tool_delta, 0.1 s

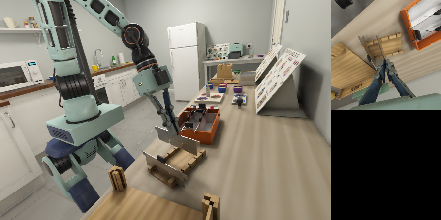R -7 230 431, 27 93 -26, 70 0 72, 5. Base. Camera 366, -5 37 93, 99 13 0

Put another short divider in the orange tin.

R492517463498501497495 B500500500
